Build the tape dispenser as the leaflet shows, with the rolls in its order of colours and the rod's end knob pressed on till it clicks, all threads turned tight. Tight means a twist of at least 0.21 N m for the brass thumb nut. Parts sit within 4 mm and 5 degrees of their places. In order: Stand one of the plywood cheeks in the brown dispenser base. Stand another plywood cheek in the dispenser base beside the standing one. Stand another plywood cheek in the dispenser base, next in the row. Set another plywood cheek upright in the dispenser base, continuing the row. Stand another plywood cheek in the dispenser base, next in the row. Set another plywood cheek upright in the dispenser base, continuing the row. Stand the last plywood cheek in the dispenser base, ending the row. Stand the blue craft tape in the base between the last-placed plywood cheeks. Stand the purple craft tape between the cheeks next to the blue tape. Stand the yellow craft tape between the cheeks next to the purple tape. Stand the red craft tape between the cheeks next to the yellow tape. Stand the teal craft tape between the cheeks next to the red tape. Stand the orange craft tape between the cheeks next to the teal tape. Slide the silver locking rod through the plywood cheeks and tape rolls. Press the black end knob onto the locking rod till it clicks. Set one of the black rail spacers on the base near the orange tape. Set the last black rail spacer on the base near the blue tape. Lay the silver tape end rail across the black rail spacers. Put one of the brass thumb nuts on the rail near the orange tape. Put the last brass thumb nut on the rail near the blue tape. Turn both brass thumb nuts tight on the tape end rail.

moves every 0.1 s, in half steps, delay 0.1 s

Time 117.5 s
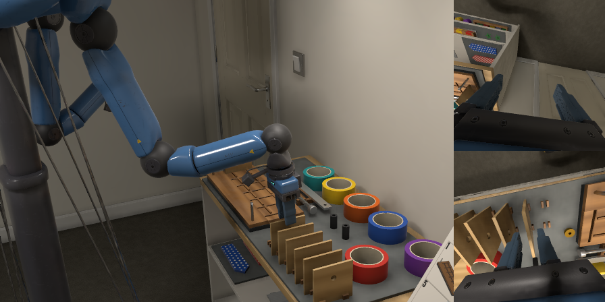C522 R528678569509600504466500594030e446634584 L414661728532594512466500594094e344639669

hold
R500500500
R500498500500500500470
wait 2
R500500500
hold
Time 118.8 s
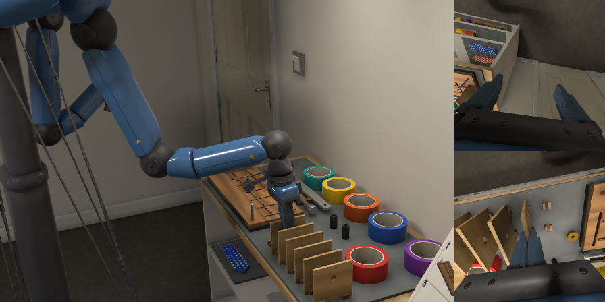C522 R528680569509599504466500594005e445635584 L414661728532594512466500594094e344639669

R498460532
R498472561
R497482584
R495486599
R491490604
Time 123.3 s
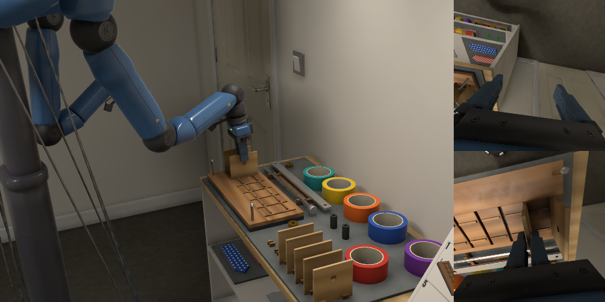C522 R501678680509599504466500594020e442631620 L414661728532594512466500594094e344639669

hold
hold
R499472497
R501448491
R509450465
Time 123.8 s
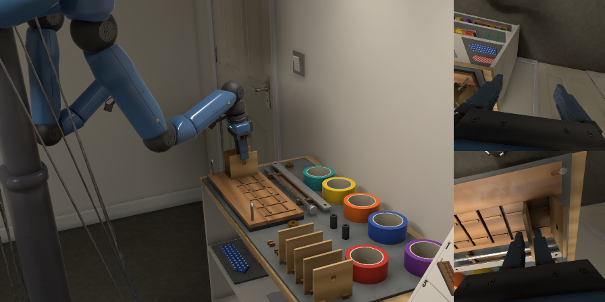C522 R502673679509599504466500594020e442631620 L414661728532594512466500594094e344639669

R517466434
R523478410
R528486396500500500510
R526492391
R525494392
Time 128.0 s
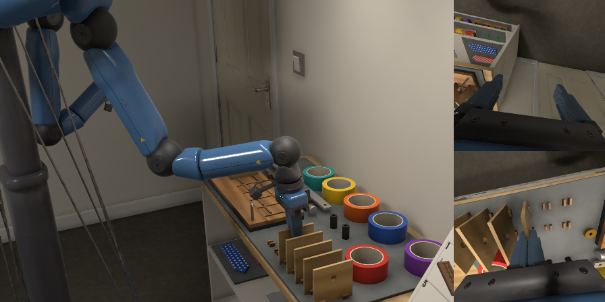C522 R532682558509600503466500594005e451632579 L414661728532594512466500594094e344639669

R499456509
R496458538
R490474570
R488484595
R487488607
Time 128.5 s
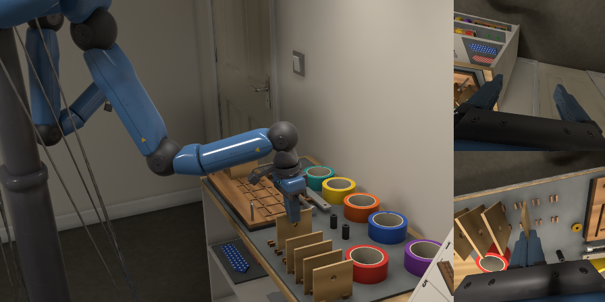C522 R530674568509600503466500594005e448633584 L414661728532594512466500594094e344639669

R487490611
R485494610
R482494611
R478494610
R473496607
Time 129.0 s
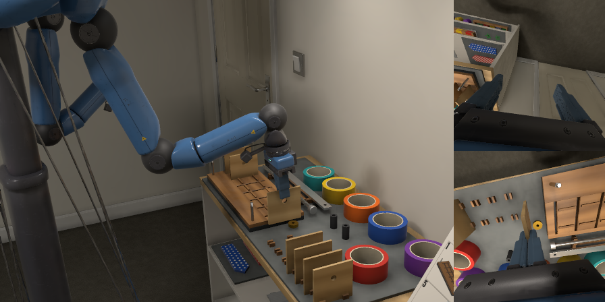C522 R526671599509600503466500594005e444635593 L414661728532594512466500594094e344639669

R469498606
R466500607
R464500606
R464498606
R467498605
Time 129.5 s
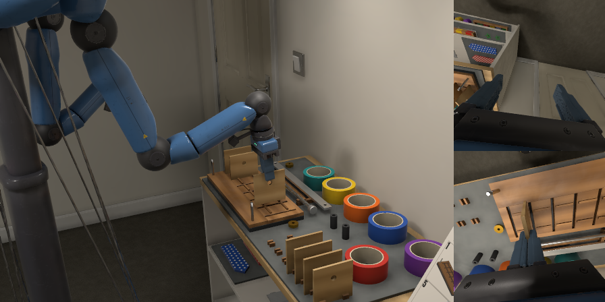C522 R518671625509600503466501594005e441636599 L414661728532594512466500594094e344639669

R467500605
R467500605
R466500602501500498500
R470502597502500497500
R478506574504500493500
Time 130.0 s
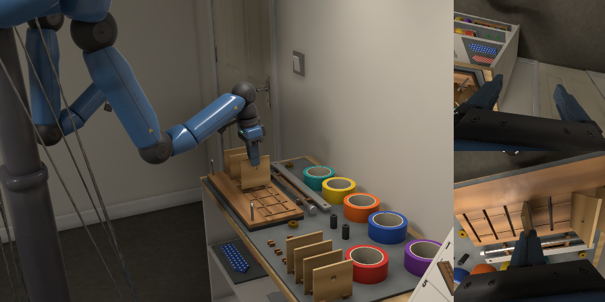C522 R508671657510599503466501594005e440634610 L414661728532594512466500594094e344639669

R486508546505498489500
R494506520505498492500
R497500505502500497500
hold
R501500498
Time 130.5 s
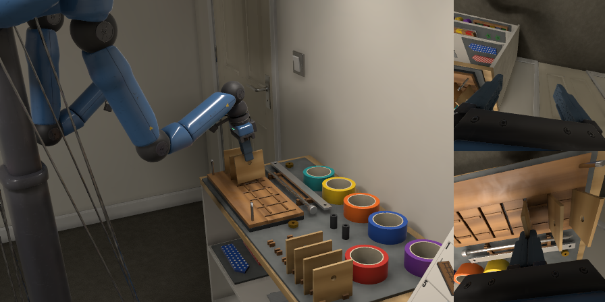C522 R505672666516599506466500594005e438634611 L414661728532594512466500594094e344639669

hold
R500504500
R500510500
R498512499502498501500
R498510499
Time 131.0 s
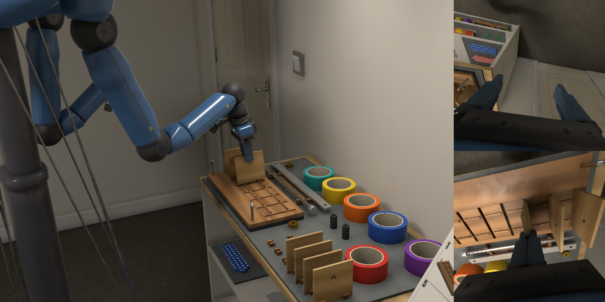C522 R506674666516599506466500594005e438635611 L414662728532594512466500594094e344639669

R499506497
R498504499
R498504499
R498502499499500502500
R500502500497500505500
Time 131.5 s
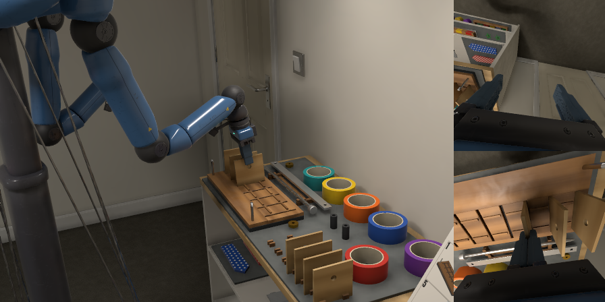C522 R505676666515599506465499594005e438635611 L414661728532594512466500594094e344639669

R503504502495500508500
R504506501496500509500
R503508499498500506500
R503508499
R500506500
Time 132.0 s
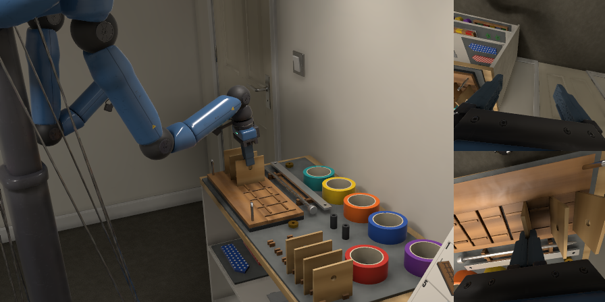C522 R506677666509599504466499594005e441633613 L414662728532594512466500594094e344639669

R500506500500500500515
hold
hold
hold
hold
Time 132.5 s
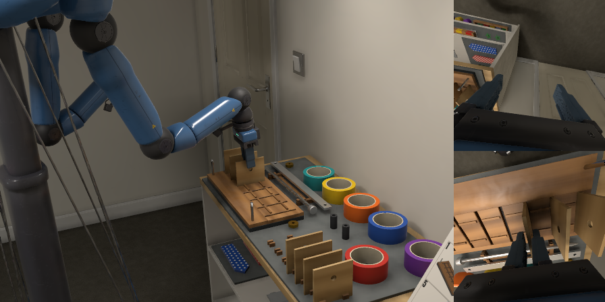C522 R506679666509600504466499594020e441633613 L414661728532594512466500594094e344639669

hold
hold
hold
R501474498
R503450492
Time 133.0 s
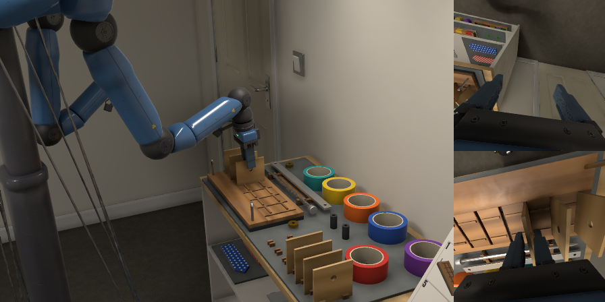C522 R506678666509600504466500594020e441633613 L414661728532594512466500594094e344639669

R509450468
R515464438
R519476412
R524484398500500500510
R527490393
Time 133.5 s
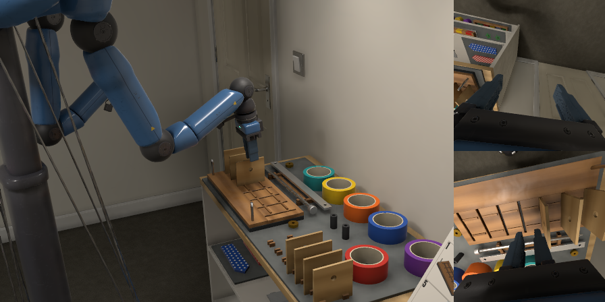C522 R510668651509599504465499594020e441635606 L414662728532594511466500594094e344639669

R527494393
R527496393
R527498393
R526498395
R526500395
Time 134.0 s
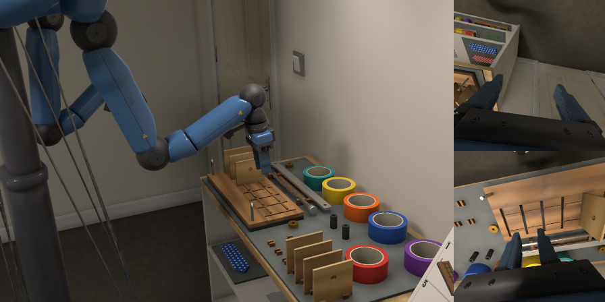C522 R517666622509599505465499594030e440636597 L414661728532594512466500594094e344639669

R527500393
R527500393
R527500393
R528500396
R526500395
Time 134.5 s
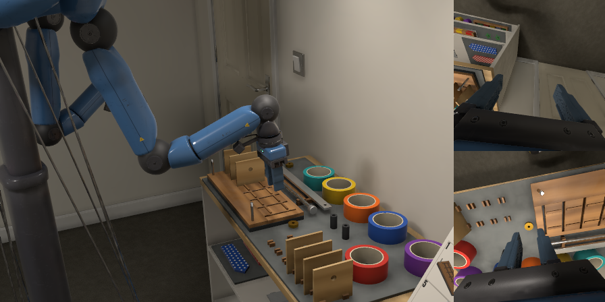C522 R524667595509599505465499594030e443635591 L414661728532594512466500594094e344639669

R527502393497502501500
R527508393
R526510395498500499500
R526514395
R525516399
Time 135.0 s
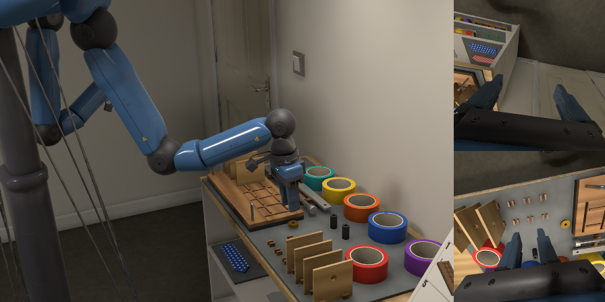C522 R532669563509600504466499594030e453631579 L414661728532594512466500594094e344639669

R520514418
R515510441
R508504469
R503500492
hold
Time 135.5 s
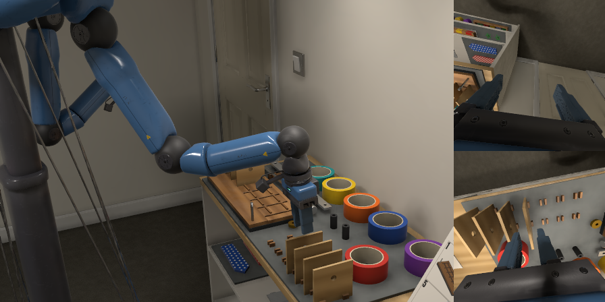C522 R536672547509600504466499594030e457628573 L414661728532594512466500594094e344639669

hold
R500500500
hold
R500512500
R500532500
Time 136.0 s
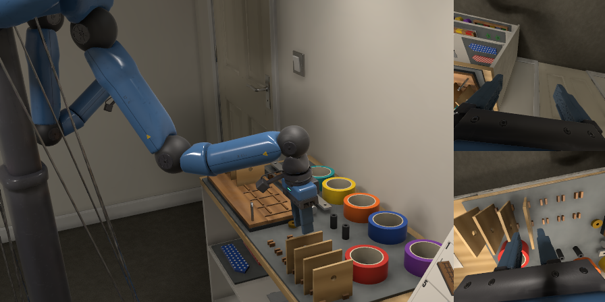C522 R536672547509599504466500594030e457628574 L414661728532594512466500594094e344639669

R499544502
R500546500
R500534500
R500516500
hold
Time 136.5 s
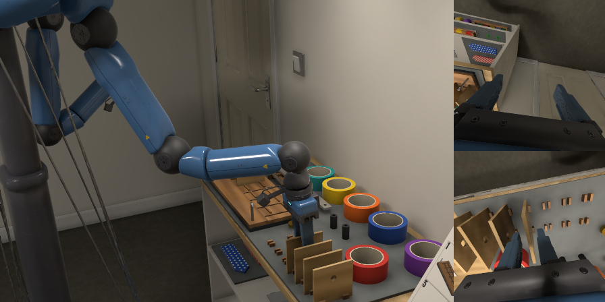C522 R536682547509600504466500594030e456628574 L414661728532594512466500594094e344639669

hold
R498498499500500500470
hold
R500500500
hold
hold
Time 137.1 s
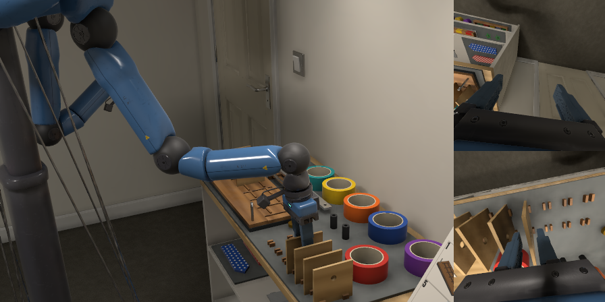C522 R536682547509600504466500594022e456628574 L414661728532594512466500594094e344639669

hold
hold
hold
R499486502
R498462503
R496456521
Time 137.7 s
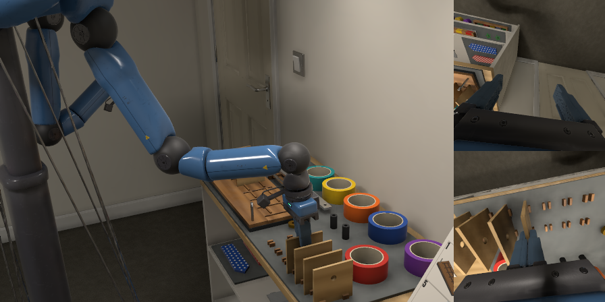C522 R536681547509599504466500594005e456628574 L414661728532594512466500594094e344639669

R490468551
R486482579
R484488597
R482492608
R481494609
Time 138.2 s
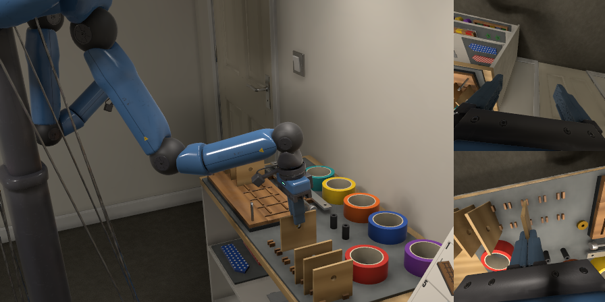C522 R533673562509600503466500594005e452631581 L414661728532594512466500594094e344639669

R480494607
R481494605
R480494607
R477494607
R473496607
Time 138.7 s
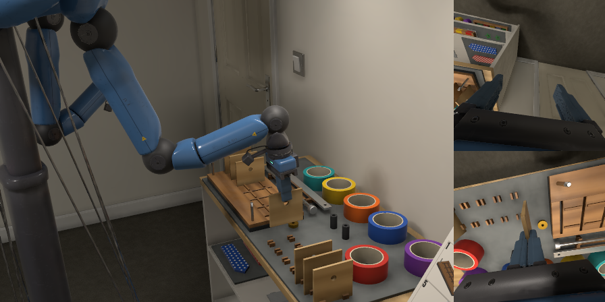C522 R528672592509600503466500594005e446635590 L414661728532594512466500594094e344639669

R471496606
R470498605
R468500603
R466500602
R468500603
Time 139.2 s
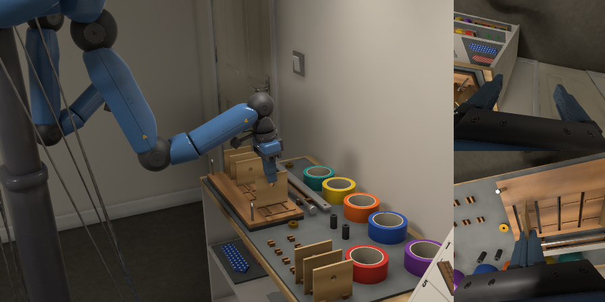C522 R519671624509600503466500594005e441636600 L414661728532594512466500594094e344639669

R469500602
R469500599501500498500
R474504583503500495500
R483508558505500489500
R491508532505500489500
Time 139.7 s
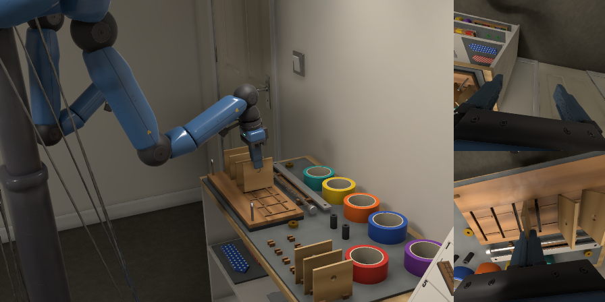C522 R511672650512599504466500594005e438636606 L414662729532594512466500594094e344639669

hold
hold
hold
hold
R500502500
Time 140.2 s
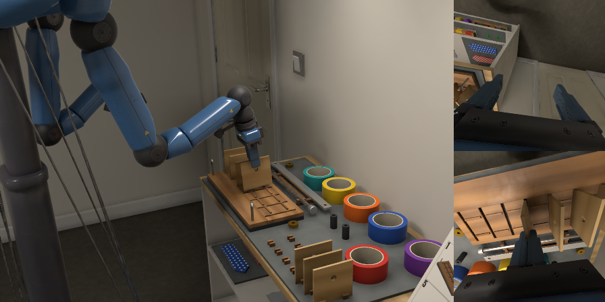C522 R511673652516599506466500594005e437636606 L414661728532594512466500594094e344639669

R500506500
R500510500
R500510500
R500508500
R497506501
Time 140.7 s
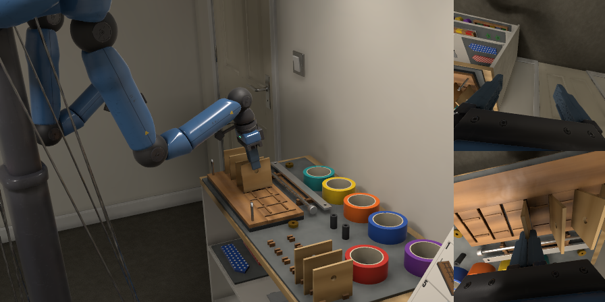C522 R511675652516599506466500594005e437636605 L414661728532594512466500594094e344639669

R497506498
R497502498
R498502499499500504500
R502504501497500508500
R506506502495500511500
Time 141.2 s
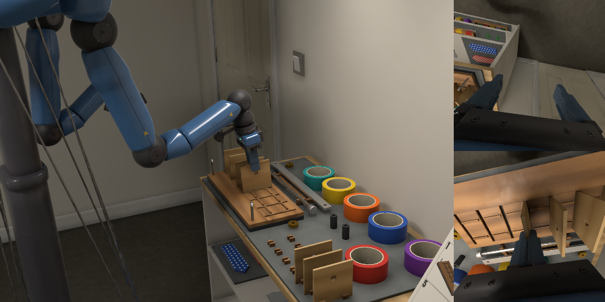C522 R510676652514599505466500594005e438636606 L414661728532594512466500594094e344639669

R504506501
R502508501
R502508501500500500500
R500506500500500500515
hold
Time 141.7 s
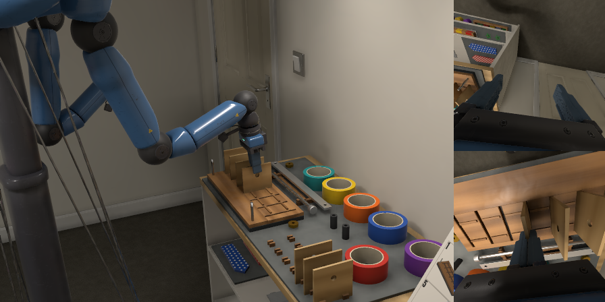C522 R511678653510599503466500594005e440635607 L414662728532594512466500594094e344639669

R500502500
hold
hold
hold
hold
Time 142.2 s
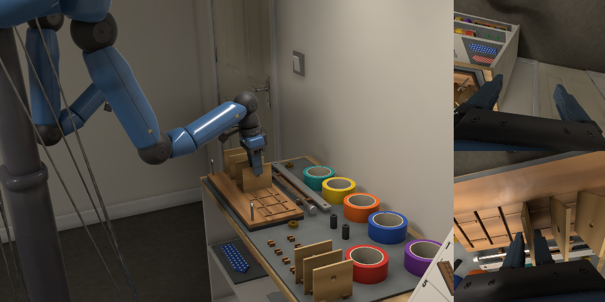C522 R511679652510599503466500594020e440635607 L414662728532594512466500594094e344639669

hold
R501474498
R502450494
R506450468
R513464439
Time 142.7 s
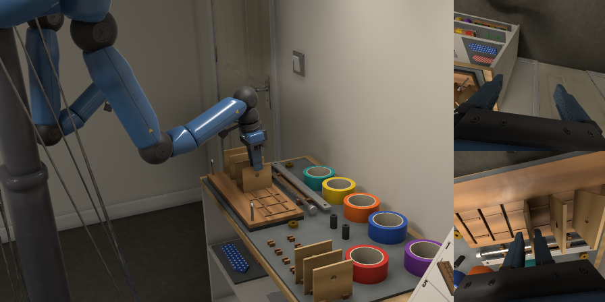C522 R512672651510599504466500594020e441635607 L414661728532594512466500594094e344639669

R520476415
R524486401499500502510
R526492395
R525492397
R525494397
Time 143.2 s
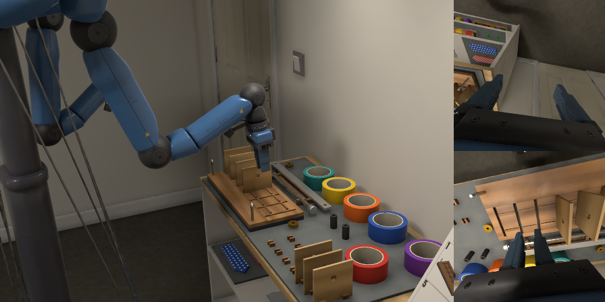C522 R517667629510599504466500594020e441636600 L414661728532594512466500594094e344639669

R525498397
R525500397
R528498396
R528498396
R526500395
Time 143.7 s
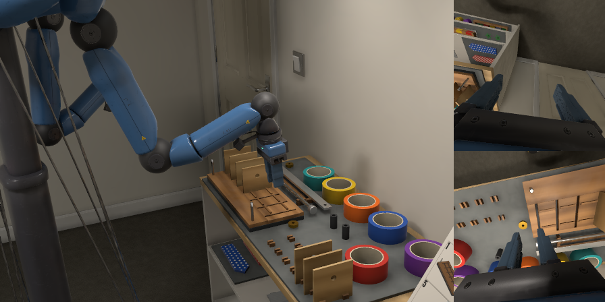C522 R525666598509599504466500594030e445635591 L414661728532594512466500594094e344639669

R526500395
R525500397
R525502397
R525504397
R528506396
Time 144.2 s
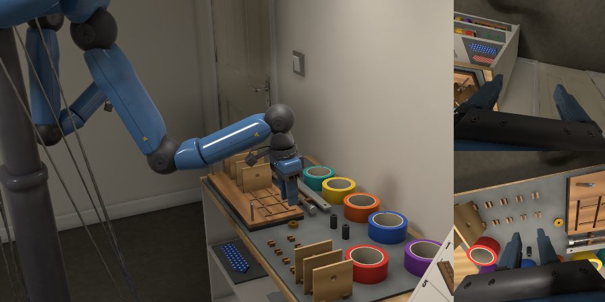C522 R531667572509599504466500594030e451632584 L414661728532594512466500594094e344639669

R526510398
R525514397
R524516401
R519512419
R514508442
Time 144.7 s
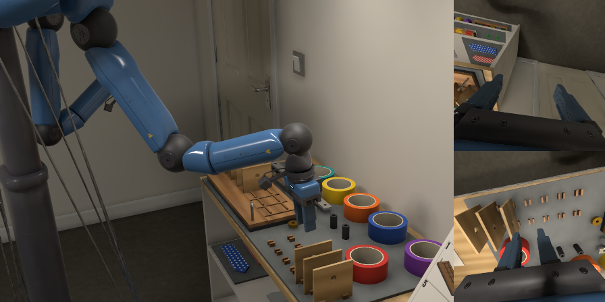C522 R538671541509600504466499594030e461624570 L414661728532594512466500594094e344639669

R508504469
hold
hold
hold
hold
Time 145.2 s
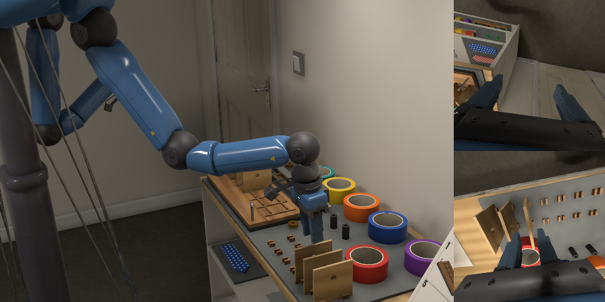C522 R540671536509600503466500594030e463623568 L414661728532594512466500594094e344639669

hold
R500522500
R500542500
R499550502
R500542500
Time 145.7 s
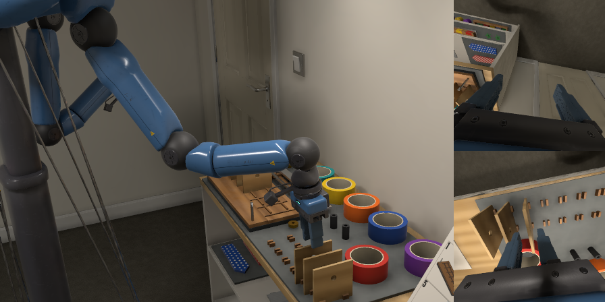C522 R540677536509600503466500594030e462623568 L414661728532594512466500594094e344639669

R500524500
R500508500
hold
R498498499500500500470
hold
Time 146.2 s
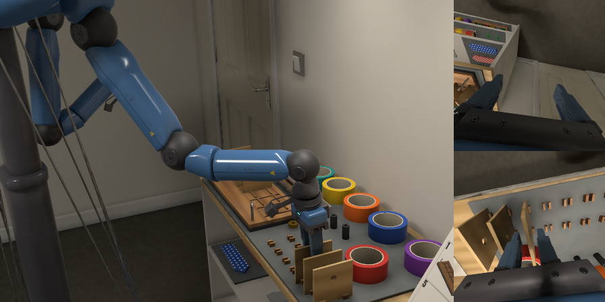C522 R540682536509600503466500594030e462623568 L414661728532594512466500594094e344639669

hold
hold
hold
hold
R499500502
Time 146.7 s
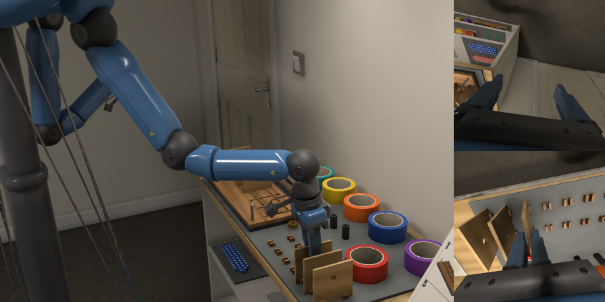C522 R540682536509600503466500594006e462623568 L414661728532594512466500594094e344639669

hold
R500496500
R499476502
R499456509
R494462534
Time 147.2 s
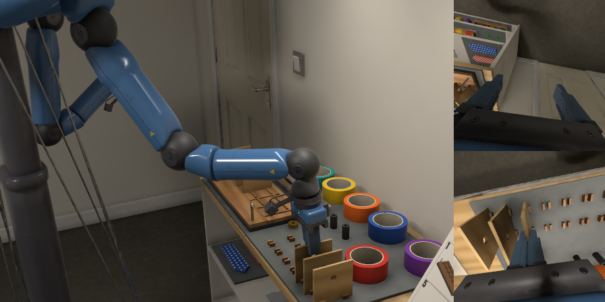C522 R540679536510599503466500594005e462624568 L414661728532594512466500594094e344639669

R487476561
R482486586
R479492601
R479494606
R479494606
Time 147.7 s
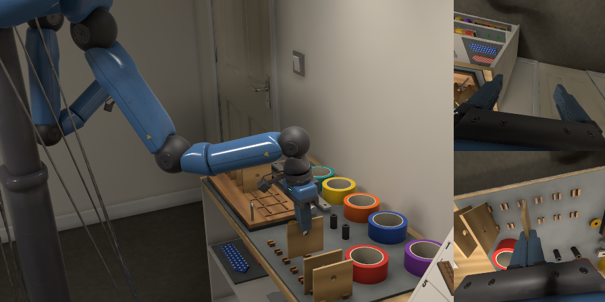C522 R536673557510600503466501594005e454630579 L414661728532594512466500594094e344639669

R480494604
R478496603
R480496604
R479494606
R477494604
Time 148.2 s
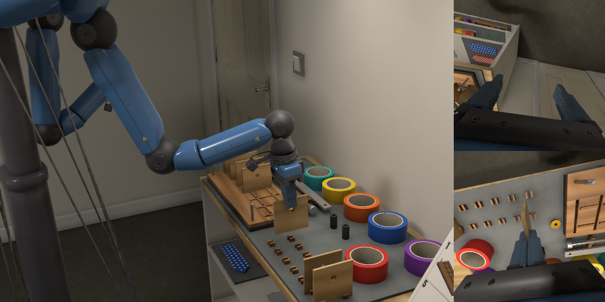C522 R530672585509600503466501594005e447634589 L414661728532594512466500594094e344639669

R477496604
R474498602
R472498601
R469498602
R469500602
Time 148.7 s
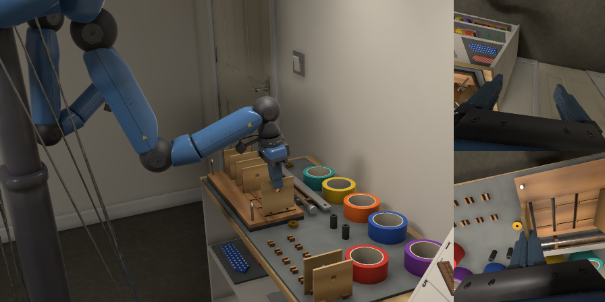C522 R523671614510600503466501594005e442636597 L414661728532594512466500594094e344639669

R471502598503500499500
R473502592502500497500
R478506569504500493500
R489508543505500489500
R495506518
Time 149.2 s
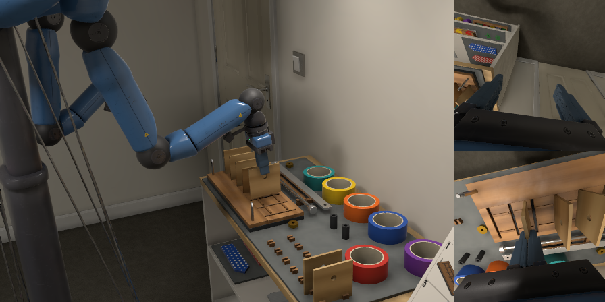C522 R516672637513599505466500594005e438636602 L414662729532594512466500594094e344639669

R498502503502500497500
hold
hold
hold
R500504500
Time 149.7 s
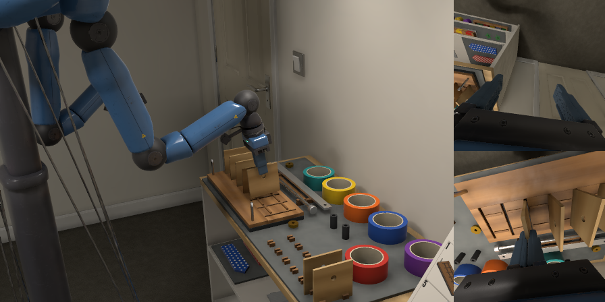C522 R516673638516599506466500594005e437637601 L414661728532594512466500594094e344639669

R499508502500498500500
R499510502
R498508499
R498506499
R498504499
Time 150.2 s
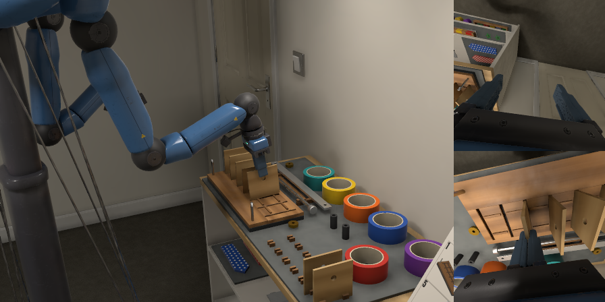C522 R515675639516599506466500594005e436637601 L414661728532594512466500594094e344639669

R497504498499500502500
R497502498498500503500
R502502501498500506500
R503506502496500509500
R504506501496500509500
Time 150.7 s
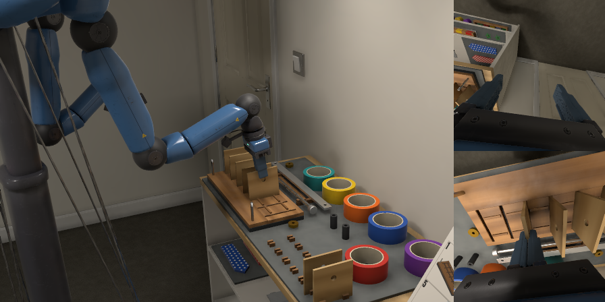C522 R516676639512599504466500594005e439636602 L414661728532594512466500594094e344639669

R502508501
R502508501
R500506500
R500504500500500500515
hold
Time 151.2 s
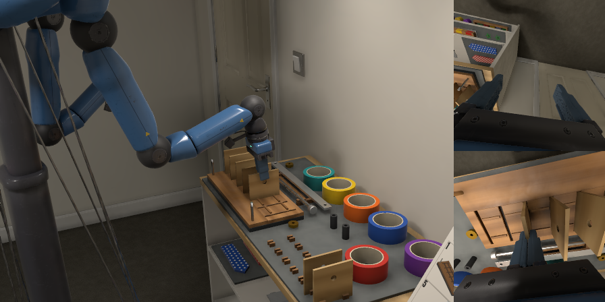C522 R516678639510599503466500594005e440636603 L414661728532594512466500594094e344639669

hold
hold
hold
R500500500
hold
